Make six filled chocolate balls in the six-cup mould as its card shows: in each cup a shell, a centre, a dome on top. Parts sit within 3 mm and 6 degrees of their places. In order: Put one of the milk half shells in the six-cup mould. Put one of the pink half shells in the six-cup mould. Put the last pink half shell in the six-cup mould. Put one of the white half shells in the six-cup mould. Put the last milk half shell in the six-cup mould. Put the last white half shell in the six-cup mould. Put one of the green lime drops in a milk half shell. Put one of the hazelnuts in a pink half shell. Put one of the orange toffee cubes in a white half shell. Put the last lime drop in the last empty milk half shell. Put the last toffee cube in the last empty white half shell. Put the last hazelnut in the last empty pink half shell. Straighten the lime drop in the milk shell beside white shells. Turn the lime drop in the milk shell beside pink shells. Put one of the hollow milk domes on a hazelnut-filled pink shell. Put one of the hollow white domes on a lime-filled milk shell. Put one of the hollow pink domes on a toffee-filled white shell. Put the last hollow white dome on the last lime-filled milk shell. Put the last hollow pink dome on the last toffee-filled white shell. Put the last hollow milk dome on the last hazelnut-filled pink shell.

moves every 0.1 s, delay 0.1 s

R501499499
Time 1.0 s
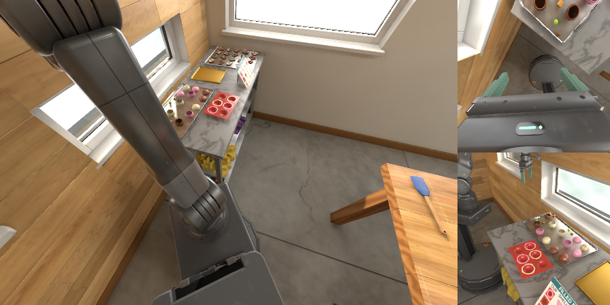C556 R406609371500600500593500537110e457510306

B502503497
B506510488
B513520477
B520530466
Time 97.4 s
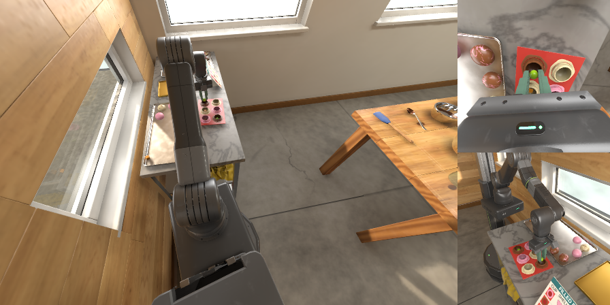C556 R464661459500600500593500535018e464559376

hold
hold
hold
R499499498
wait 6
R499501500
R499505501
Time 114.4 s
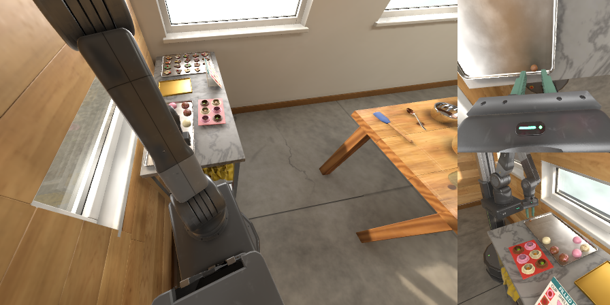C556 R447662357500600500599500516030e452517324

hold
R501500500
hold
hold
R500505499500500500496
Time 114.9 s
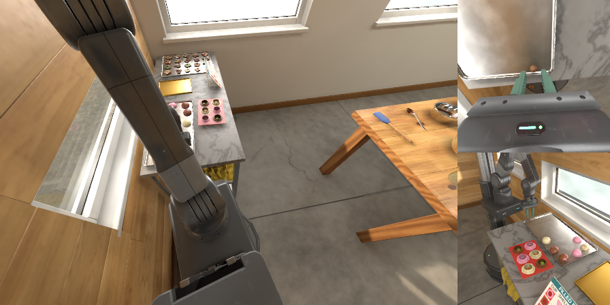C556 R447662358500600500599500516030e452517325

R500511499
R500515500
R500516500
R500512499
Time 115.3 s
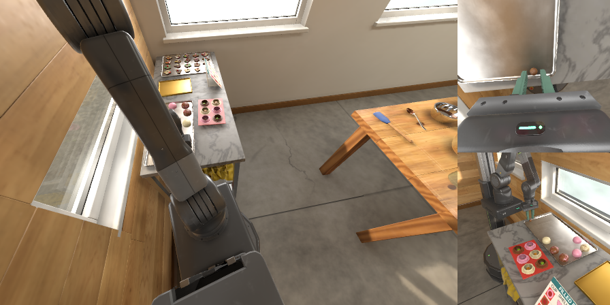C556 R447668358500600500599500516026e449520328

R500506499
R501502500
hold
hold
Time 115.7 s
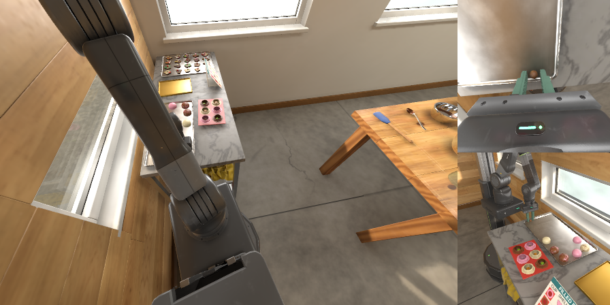C556 R447670358500600500599500516026e446523332

R500500499
R500500499500500500488
hold
hold
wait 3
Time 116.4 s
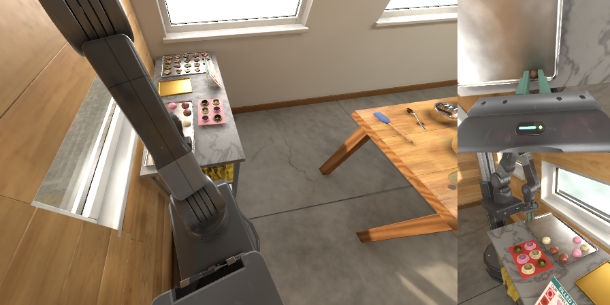C556 R447670358500600500599500516017e446523332

R501498499
R501492499500500500497
R501485501
R503475505
R506468512
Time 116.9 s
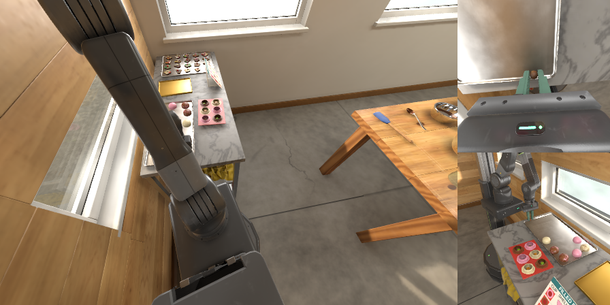C556 R447667358500600500599500516017e448520329

R512473527
R518483541
R521492549
R522498550
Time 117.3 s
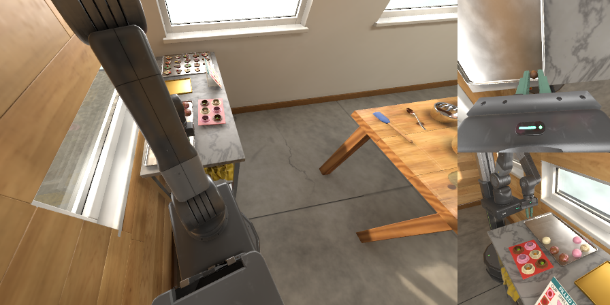C556 R452656369500600500599500516017e458516326

R522500550
R522500549
R522500549
R522500549
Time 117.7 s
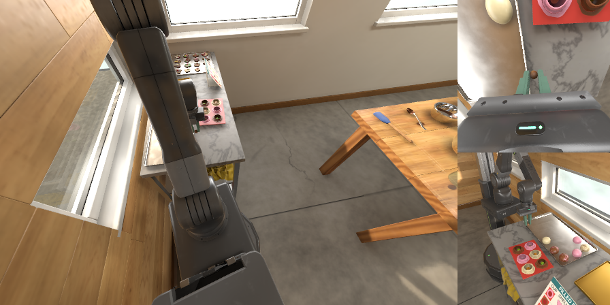C556 R462656391500600499599500516017e463521338

R522499549
R522499549
R521499549
R521500549
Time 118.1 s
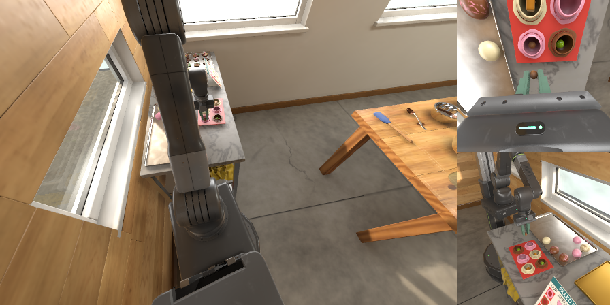C556 R471656413500600499599500516017e468529351

R521500547
R520501544
R517504537
R512508529
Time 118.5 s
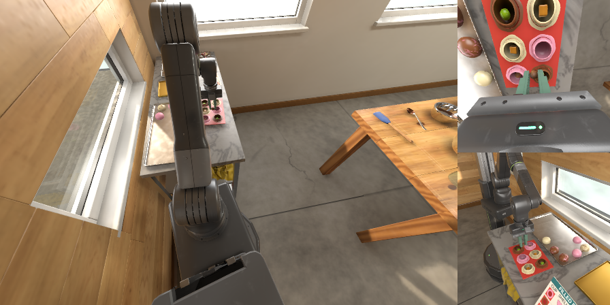C556 R481656435500600499599500516017e472539363

R507509516
R502509506
R500505501
hold
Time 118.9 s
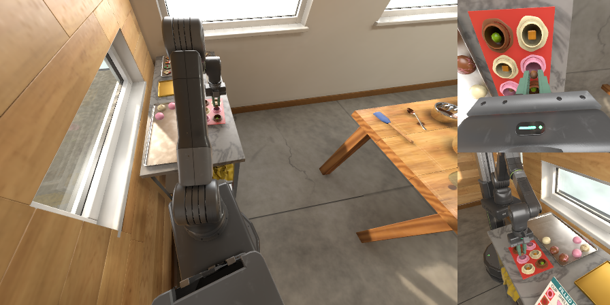C556 R484660443500600499599500516017e474547369

hold
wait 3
R499499498
hold
hold
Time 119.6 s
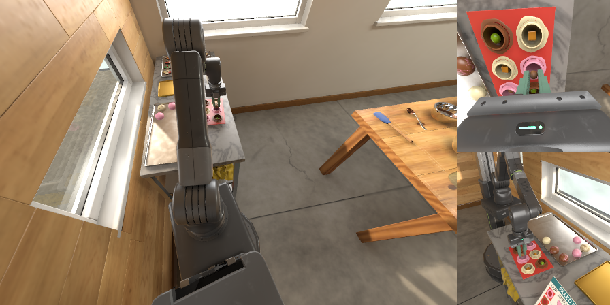C556 R484661443500600500599500516017e474547369

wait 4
R499502499
R499505500
R499507500
R500507500
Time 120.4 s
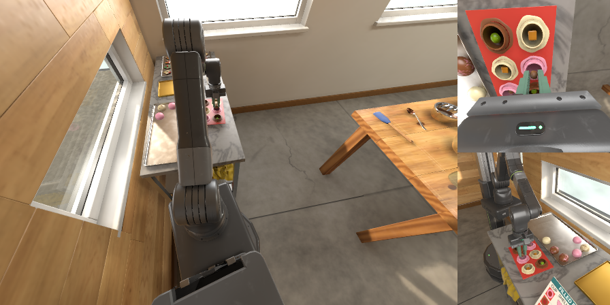C556 R484662443500600500599500516017e474548370

R500505499
R500502499
hold
R500500499
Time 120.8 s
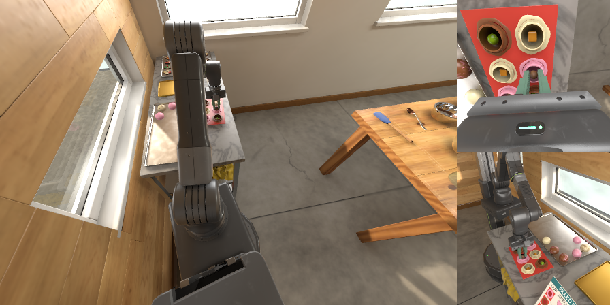C556 R484665443500600500599500516017e474549371

hold
hold
R499499499500500500513
hold
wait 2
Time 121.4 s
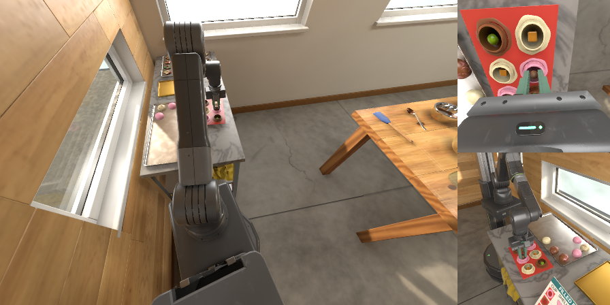C556 R484665443500600500599500516017e474549371

hold
hold
R500498498
R500495498
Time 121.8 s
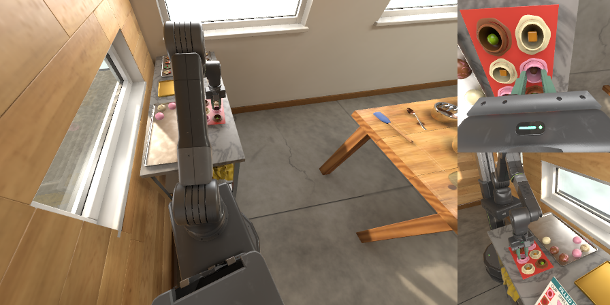C556 R484665443500600500599500516030e474549371

R500492499
R500485499498503500500
R500479499496506499500
R499473498493509499500
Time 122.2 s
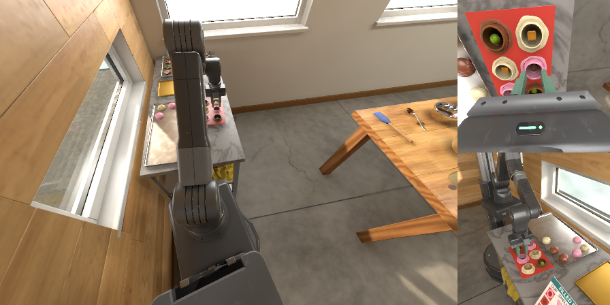C556 R484660443500600498599500513030e474548370

R498469498490512500500
R498469499489514500500
R497472500489514500500
R496475501489513501500
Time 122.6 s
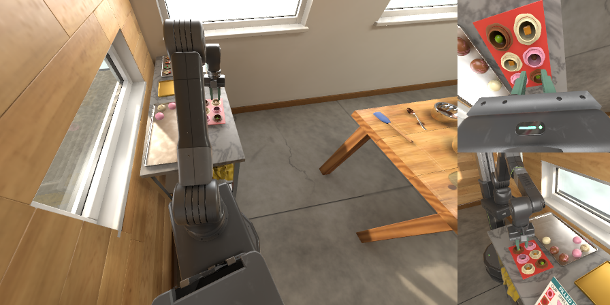C556 R483647443499599483600500494030e474548370

R495479502489513502500
R495483503489514502500
R494485503489513503500
R494489504492510503500
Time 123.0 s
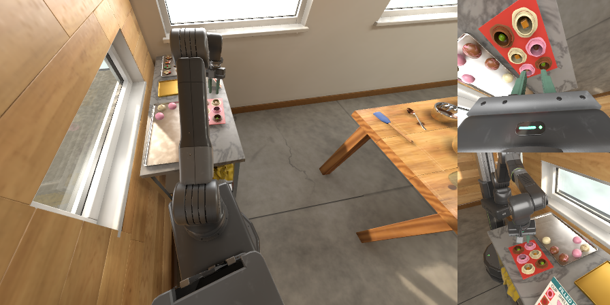C556 R481639445491594468596500473030e475554374

R494492504494508502500
R495495502
R497497502
hold
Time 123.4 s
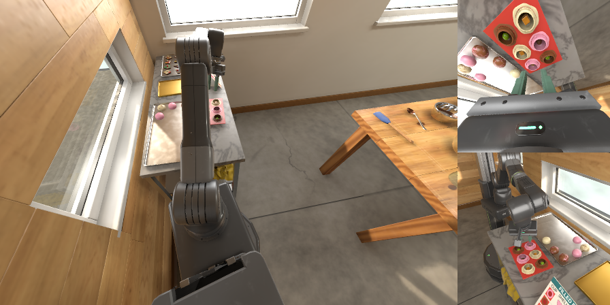C556 R479636446486591462593500464030e476561378

hold
hold
R501503499500500500470
R503509498501500500500
R506517499504500499500
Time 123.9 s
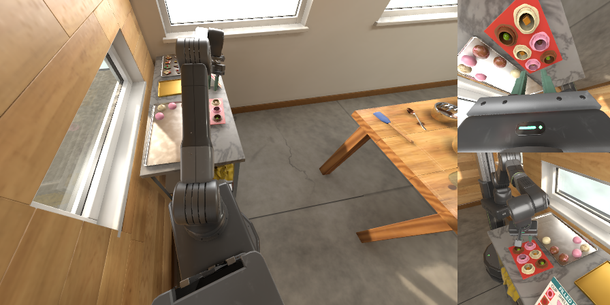C556 R479636447486591462594500465030e476562379

R509523499508500497500
R510530500512500495500
R509533502516500494500
R508531503517500493500
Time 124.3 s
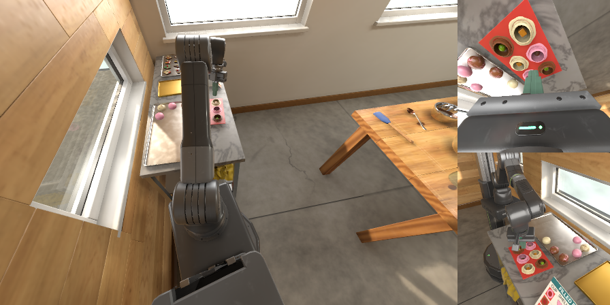C556 R483647447489595472594500465000e477558377

R507527502517500493500
R505521502514500495500
R503515501510500496500
R501511500506500498500
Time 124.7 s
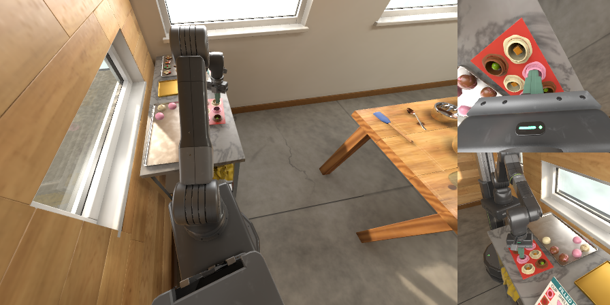C556 R486659449498600495594500465000e476552373

R500506500
R500502499
R500500499
hold
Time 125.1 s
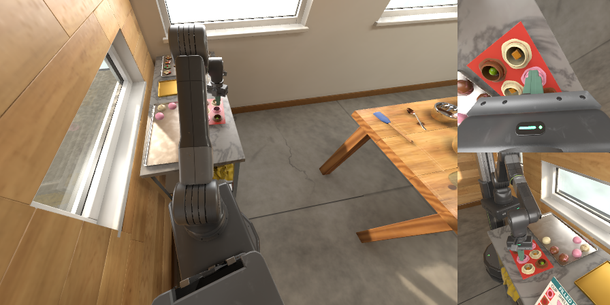C556 R487663449500600500594500465000e475552373

hold
hold
R498499503
R496498508
R494498514
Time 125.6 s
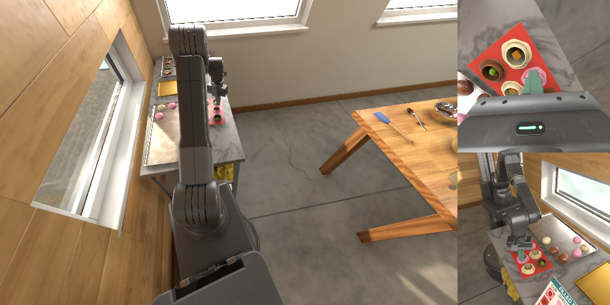C556 R486663450500600500594500465000e475552373

R492498519
R492500518
R493501515
R495501511
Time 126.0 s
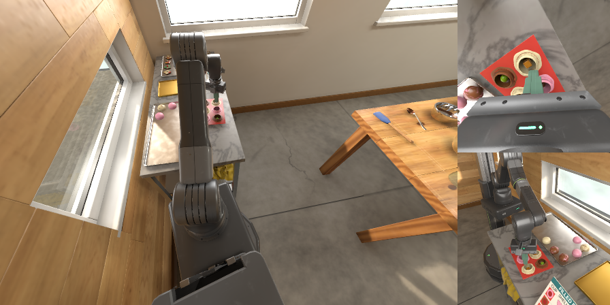C556 R484663457500600500594500465000e474558377

R497501506
R499504502
R499505500
R499506499
